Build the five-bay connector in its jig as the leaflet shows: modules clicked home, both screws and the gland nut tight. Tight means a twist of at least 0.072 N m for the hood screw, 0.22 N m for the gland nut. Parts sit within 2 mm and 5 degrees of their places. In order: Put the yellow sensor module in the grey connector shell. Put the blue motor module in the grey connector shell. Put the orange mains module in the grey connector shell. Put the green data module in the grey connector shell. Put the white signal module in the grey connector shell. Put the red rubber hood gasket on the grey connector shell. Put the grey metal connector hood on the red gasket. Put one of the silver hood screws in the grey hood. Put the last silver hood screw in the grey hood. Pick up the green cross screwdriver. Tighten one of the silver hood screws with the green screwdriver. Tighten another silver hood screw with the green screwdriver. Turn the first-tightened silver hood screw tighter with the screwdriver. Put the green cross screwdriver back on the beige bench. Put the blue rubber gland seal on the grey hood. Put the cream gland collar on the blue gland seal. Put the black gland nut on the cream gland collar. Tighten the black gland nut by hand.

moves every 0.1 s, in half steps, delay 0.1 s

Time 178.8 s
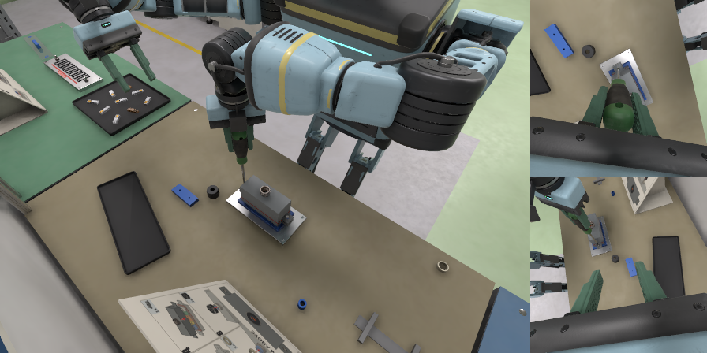C552 R432586381546575453429500429049e422578474 L483615363500600500600500510033e549556325

hold
hold
hold
hold
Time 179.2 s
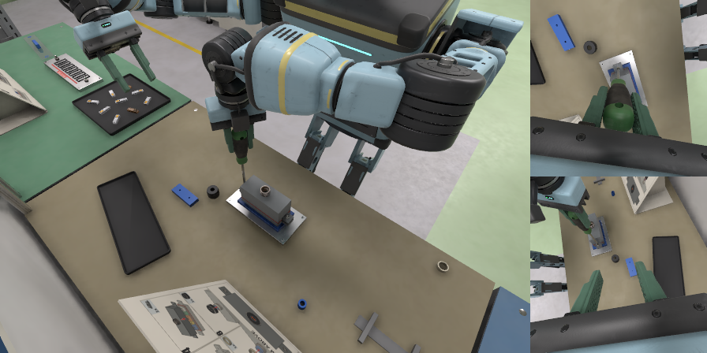C552 R432586381546575453429500429049e422578474 L483615363500600499596500529033e549556325

hold
L500502500500504500500
L500502500500526500500
L500502500500546500500e498506499
L500502500500534500500
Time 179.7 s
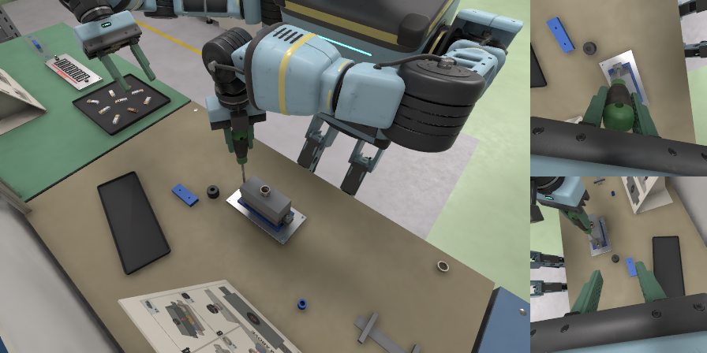C552 R432586381546575453429500429049e422578474 L483615363500600499598500521033e549556324

L500502500500512500500
L500502500500504500500
hold
hold
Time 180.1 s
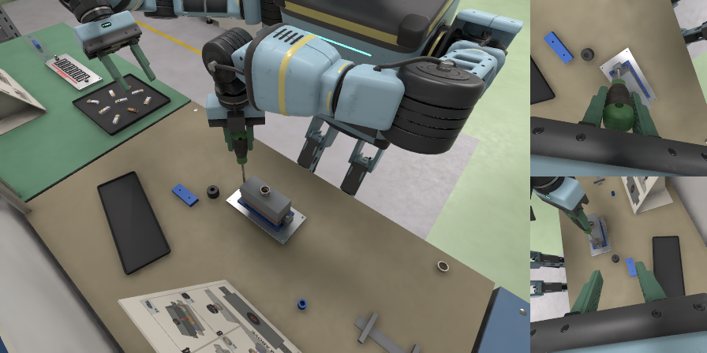C552 R432586381546575453429500429049e422578474 L483615363500600500600500506033e549557324

L500500500500490500500
L500496500500480500500
L500492500500484500500
L500488500
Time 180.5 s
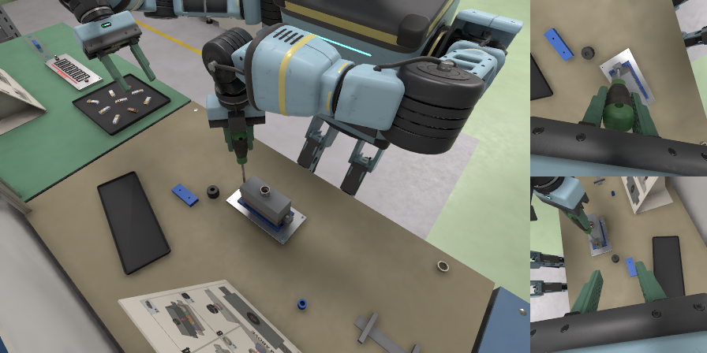C552 R432586381546575453429500429049e422578474 L483615363500600500599500513033e549556324

hold
hold
hold
L500486500
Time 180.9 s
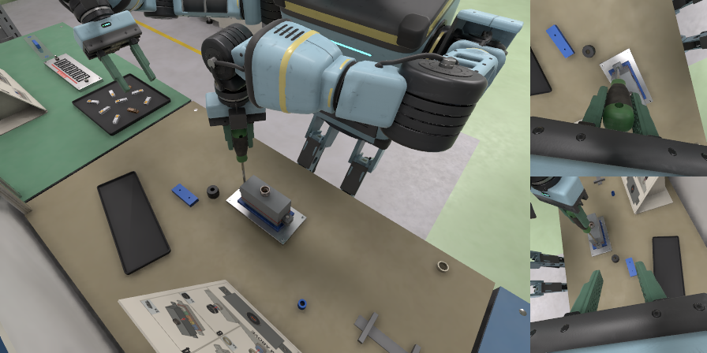C552 R432586381546575453429500429049e422578474 L483614363500600500599500516033e549556324

L500470500e501482505
L500446500e504468509
L502430501500498500500e508462510
L508430493500484500500e511466504
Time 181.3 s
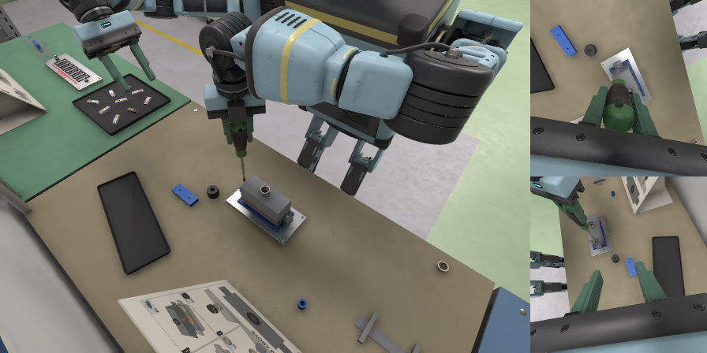C552 R432586380546575453429499429049e422578474 L482607363500600500599500516033e550552325

L516440484500464500500e524466498
L531464472500438500500e535468488
L541480461500418500500e548474477
L546490457500408500500e557476473
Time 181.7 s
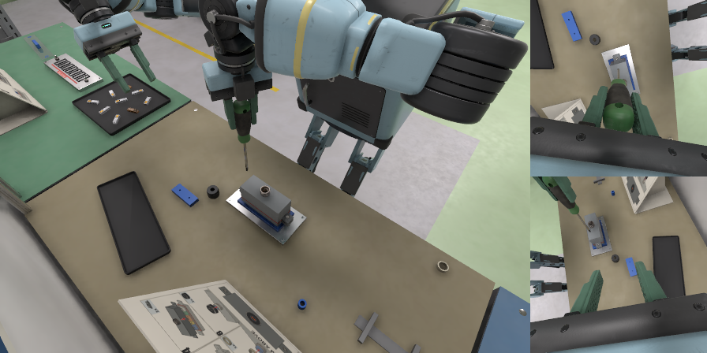C552 R432586381546575453429500429049e422578474 L486595359500600500591500542033e555545325

L549504457501404498500e555484474
L547506456500400500500e555484477
L547508456500398500500e560480480
L550514455500396500500e559484481
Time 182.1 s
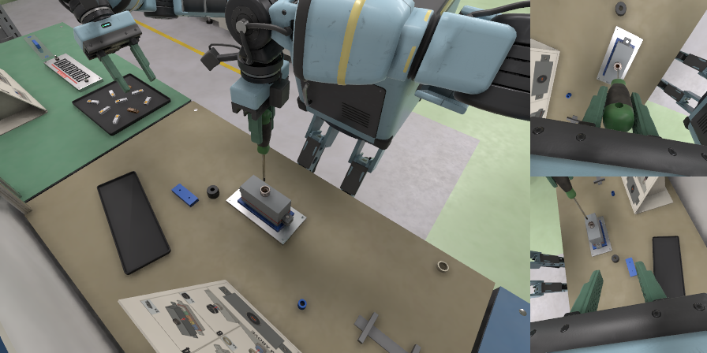C552 R432586381546575453429500429049e422578474 L497595350500600500541500591033e568540319

L547520456500398500500e556488484
L540530463500412500500e548494486
L531538472500430500500
L518550481501456498500
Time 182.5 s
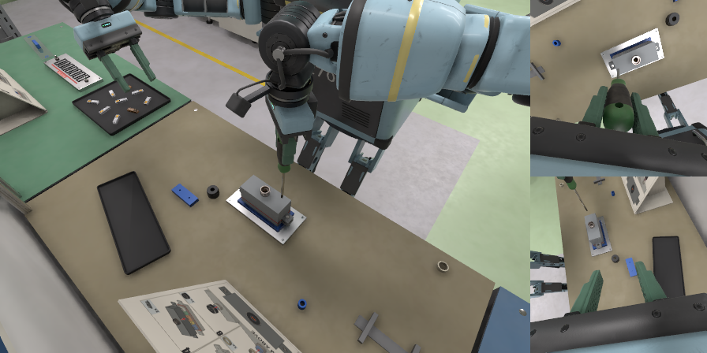C552 R432586380546575453429500429049e422578474 L507599341499600500469500595033e580538316

L508556491501480498500
L504548498
L500530500
L499514502
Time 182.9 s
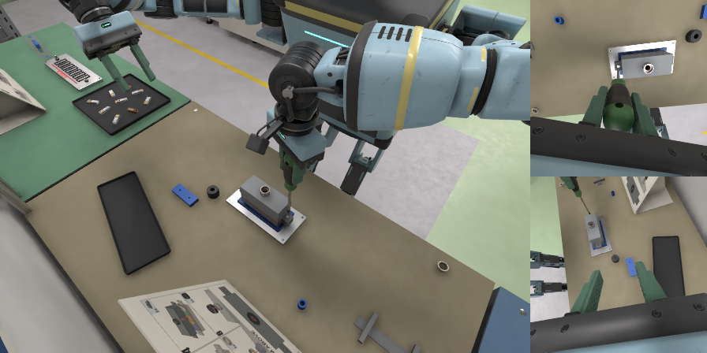C552 R432586380546575453429500429049e422578474 L510610338500600501449499586033e581542313

hold
L500500500
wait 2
L500504500
L500508500
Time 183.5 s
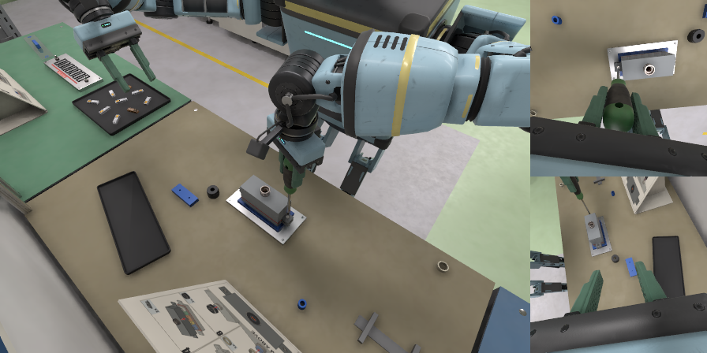C552 R432586381546575453429500429049e422578474 L510612338500600501450499586033e581543313

L501510498
L499510497e496498502
L498512499
L498510499
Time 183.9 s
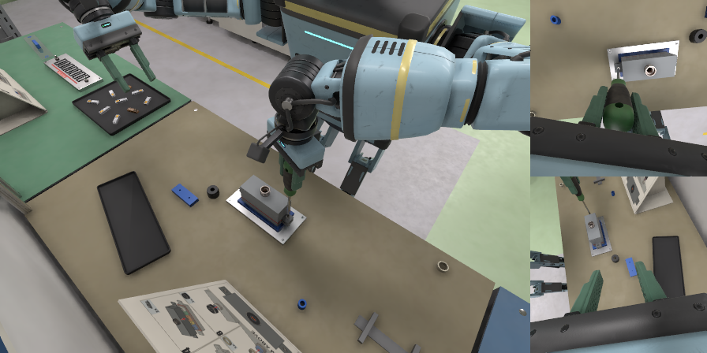C552 R432586380546575453429500429049e422578474 L510614338500600501450499586033e581543313

L499510497
L500500500
hold
hold
